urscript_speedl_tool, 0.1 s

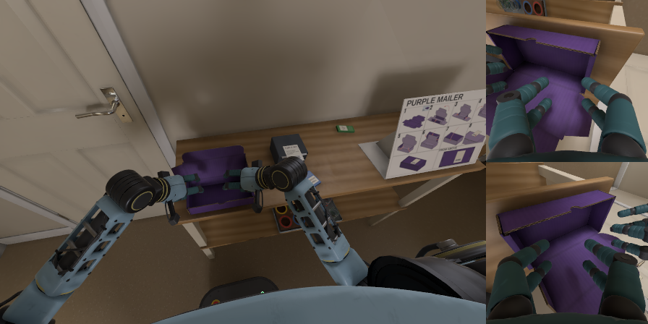R -25 520 308, -59 74 32, -80 -56 -20, 50, tips 19 -33 131, 19 33 131, -19 33 131, -19 -33 131. L -169 518 286, 25 84 49, -91 37 -17, 46, tips 19 28 131, 19 -34 132, -19 -32 131, -19 32 131. Base. Head -12 53. Camera 1425, 0 80 60, 100 0 0

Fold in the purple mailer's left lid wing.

speedl(in_tool([-0.010, 0.050, 0.044, 1.07, -0.21, -0.51]), a=5) # right
rq_move(140) # right
set_thumb([0.000, 0.000, 0.000]) # right
set_index([0.000, 0.000, 0.000]) # right
set_middle([0.000, 0.000, 0.000]) # right
set_ring([0.000, 0.000, 0.000]) # right
speedl(in_tool([-0.053, 0.123, -0.074, 1.16, 0.26, -0.47]), a=5) # left
rq_move(197) # left
set_thumb([0.000, 0.000, 0.000]) # left
set_index([0.000, 0.041, 0.000]) # left
set_middle([0.000, 0.034, 0.000]) # left
set_ring([0.000, -0.034, 0.001]) # left
set_base([0.000, 0.000, 0.00])
set_head([0.00, 0.00])
